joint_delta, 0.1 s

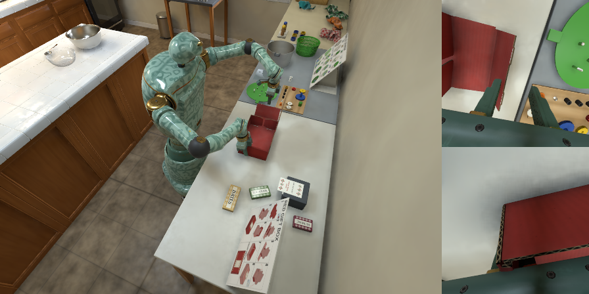R joints 102 32 -108 107 95 -83 103, 512 -121 19, 25 0 -97, -1 100 0, 9. L joints 109 44 -99 93 128 -111 86, 539 263 118, 0 11 -99, -2 99 11, 45. Torso joints 269. Base. Camera 666 -878 1030, -24 58 -78, 93 37 -1

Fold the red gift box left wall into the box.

R487500496497473511503498 L449539513494447544444500 T499 B500500500
